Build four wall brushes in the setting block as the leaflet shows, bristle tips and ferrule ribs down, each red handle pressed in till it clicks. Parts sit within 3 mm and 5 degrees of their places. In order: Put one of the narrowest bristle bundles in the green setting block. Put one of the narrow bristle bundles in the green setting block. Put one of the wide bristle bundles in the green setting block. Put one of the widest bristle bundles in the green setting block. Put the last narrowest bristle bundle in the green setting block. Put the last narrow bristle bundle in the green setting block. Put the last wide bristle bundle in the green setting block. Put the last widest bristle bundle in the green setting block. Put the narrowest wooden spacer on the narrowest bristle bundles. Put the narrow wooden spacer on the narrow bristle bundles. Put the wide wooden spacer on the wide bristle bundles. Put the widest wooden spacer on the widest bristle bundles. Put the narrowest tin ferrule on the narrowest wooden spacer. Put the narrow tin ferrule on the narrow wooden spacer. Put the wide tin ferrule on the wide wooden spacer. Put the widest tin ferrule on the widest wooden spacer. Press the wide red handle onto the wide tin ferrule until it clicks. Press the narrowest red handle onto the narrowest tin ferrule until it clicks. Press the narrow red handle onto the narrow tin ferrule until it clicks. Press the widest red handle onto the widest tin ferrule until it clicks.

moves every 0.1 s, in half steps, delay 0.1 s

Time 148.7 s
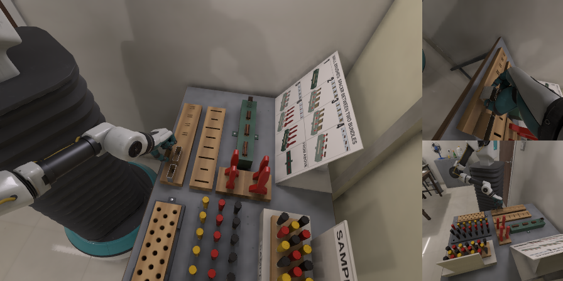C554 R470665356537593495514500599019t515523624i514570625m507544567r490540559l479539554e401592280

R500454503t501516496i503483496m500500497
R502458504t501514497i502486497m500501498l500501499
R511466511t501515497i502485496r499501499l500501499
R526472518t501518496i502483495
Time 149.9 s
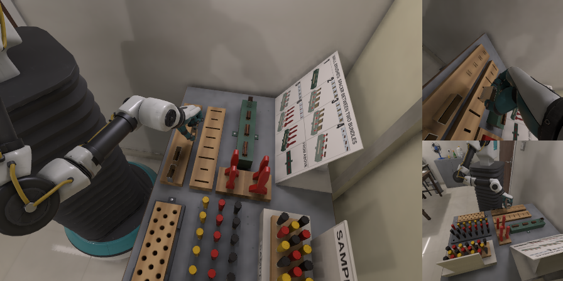C554 R494653371537593495514500599020t514523624i516570625m507545563r490543556l478542550e425598289

R603496570501502498500
R606498569
R601498566
R598498563
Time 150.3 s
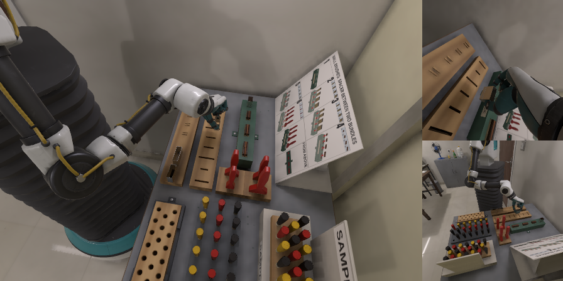C554 R514653383537593495515500599020t514523624i516570625m507545563r490543556l478542550e436607310

R589498559
R581498555
R569498548
R559500541
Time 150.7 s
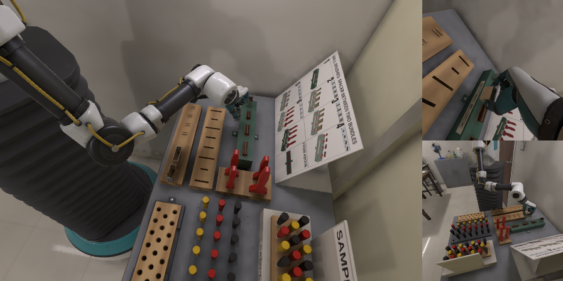C554 R532653395537593495515500599020t514523624i516570625m507545563r490543556l478542550e447608330

R545500530
R528498519
R513496510t503521495i502481495
hold
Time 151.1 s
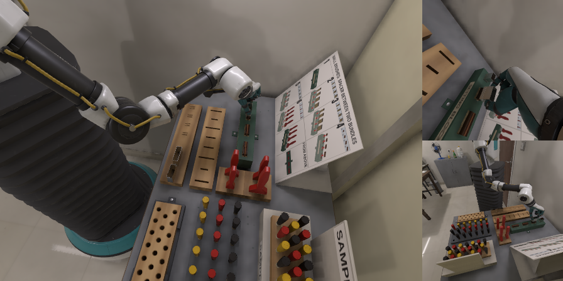C554 R542654401537593495515500599020t514523624i516570625m507545563r490543556l478542550e454605341

hold
R498496499
Rt502519495i502481495
R497498500t502518495i502482495
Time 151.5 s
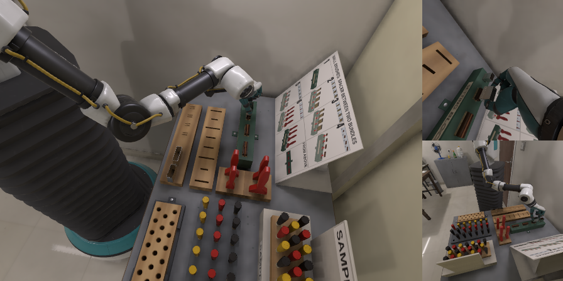C554 R543654402537593495515500599020t515523624i515570625m507545563r490543556l478542550e454605342

R497504500498500499500i502483496
R497510500500502497500t502517496
R497510500500502497500t501518496
R497508500
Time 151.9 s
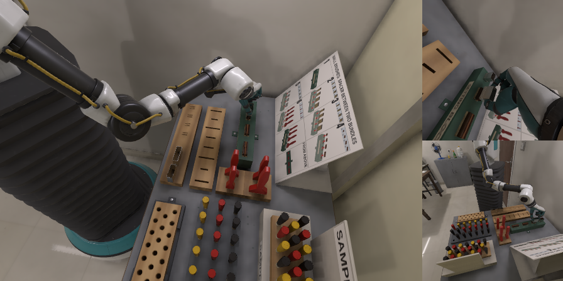C554 R543655402538592494516500599020t516523624i515571625m507545563r490543556l478542550e454605343

R497508500
R497510500
Rt501516496i502483496
Rt502516496i502484496
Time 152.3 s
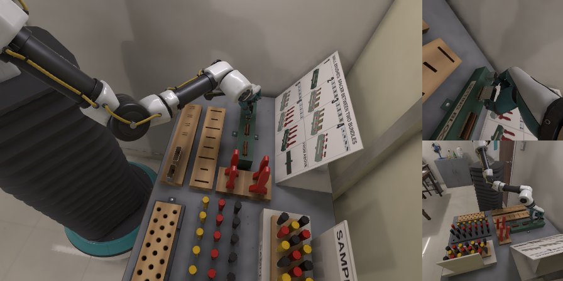C554 R543658401538592494516500599020t515523624i515571625m507545563r490543556l478542550e453605343

hold
hold
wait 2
R497496500
hold
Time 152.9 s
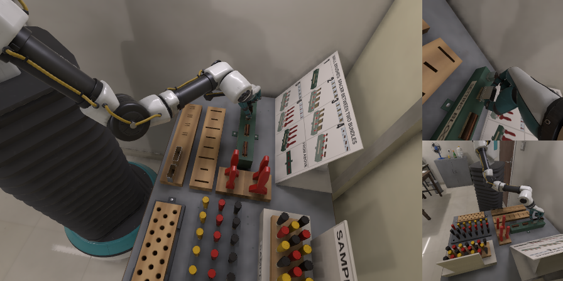C554 R543658401538592494516500599020t515523624i515571625m507545563r490543556l478542550e453605343

hold
R497504500
R497510500
R497514500
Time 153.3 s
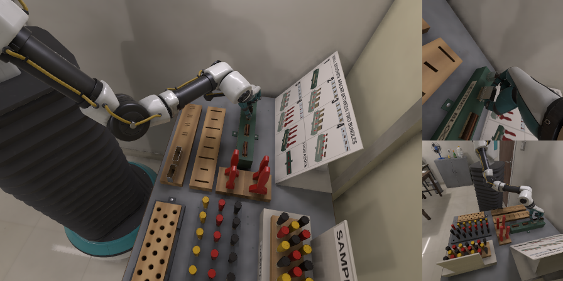C554 R543659401538592494516500599020t515523624i515571625m507545563r490543556l478542550e453606343

R497510500
hold
R497500500
Rt501518495i502483495
Rt501519495i502482495
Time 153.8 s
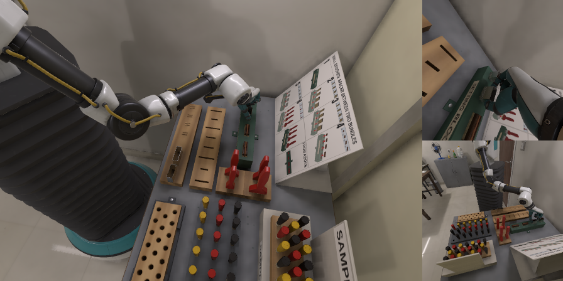C554 R543661401538592494516500599020t515523624i515570625m507545563r490543556l478542550e453606344

Rt502520495
Rt501510498i501491498
Rt501500500i501500500
R498496499t500498500i500502500
Rt500496500i500504500
R497484500t500496500i500504500
R497464500m500500501
